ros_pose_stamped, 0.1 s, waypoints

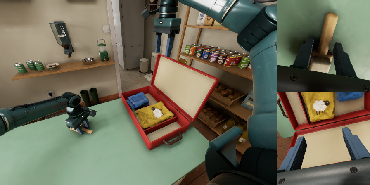R 495 -342 401, 0 0 -100, 100 0 0, 65. L 562 81 18, 1 2 -100, -72 69 1, 36. Base. Head -26 35. Camera 108 -38 521, 73 -35 -58, -43 -90 0
right_pose: {position: {x: 0.4951, y: -0.3417, z: 0.4012}, orientation: {x: 0.709, y: 0.706, z: 0.001, w: 0.000}}
right_gripper: {position: 0.0646}
left_pose: {position: {x: 0.5622, y: 0.0813, z: 0.0180}, orientation: {x: -0.394, y: 0.919, z: 0.006, w: 0.006}}
left_gripper: {position: 0.0356}
base: {forward: 0.0000, left: 0.0000, turn_left: 0.000}
head: {pan: -0.450, tilt: 0.619}

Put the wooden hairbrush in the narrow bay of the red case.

right_pose: {position: {x: 0.4955, y: -0.3410, z: 0.4005}, orientation: {x: 0.710, y: 0.705, z: 0.001, w: 0.000}}
left_pose: {position: {x: 0.5622, y: 0.0813, z: 0.0130}, orientation: {x: -0.393, y: 0.919, z: 0.006, w: 0.006}}
base: {forward: 0.0002, left: 0.0000, turn_left: 0.000}
head: {pan: -0.447, tilt: 0.620}
